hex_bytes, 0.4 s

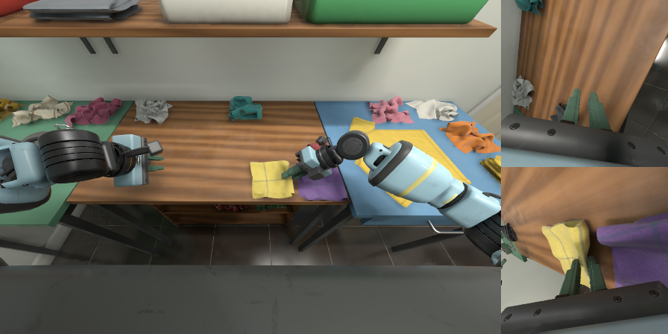R 123 468 296, -67 74 1, 74 67 -1, 15. L -262 380 285, 8 82 56, 6 56 -83, 16. Base. Head 0 54. Camera 1271, 0 81 58, 100 0 0

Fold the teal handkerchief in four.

8007C87FF7F38017FFDB3800800800800800800DB7800800800800800
